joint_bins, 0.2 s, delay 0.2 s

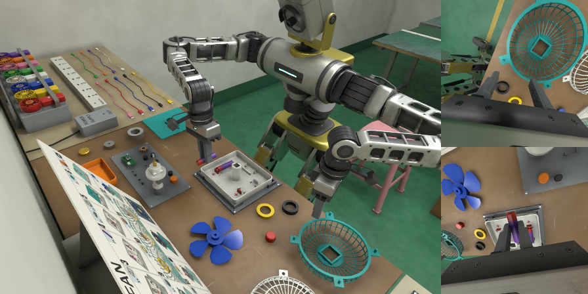R joints 94 19 -91 94 -84 80 74, 435 4 123, 1 17 -99, 1 -99 -17, 17. L joints 119 89 -120 136 -90 89 -28, 286 324 100, 0 0 -100, 96 27 0, 64. Torso joints 336. Base. Camera 845 585 718, -49 -61 -62, -79 61 2

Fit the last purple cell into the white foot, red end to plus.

124 108 123 133 118 122 154 0 128 128 128 128 128 128 128 148 128 128 128 128
